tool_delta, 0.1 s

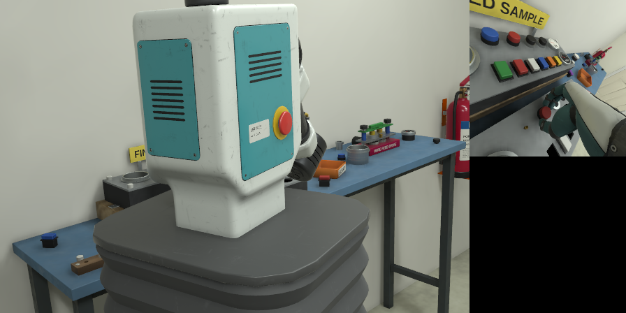R -50 450 1508, -3 100 1, 34 0 94, 27, tips 14 27 124, 24 69 125, 6 69 125, -10 43 56, -22 42 51. Base. Camera 535, -1 24 97, 100 6 0

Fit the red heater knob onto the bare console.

R500500498500500500502t500498500i500500500m500500500r500497505l500497504 B500500500
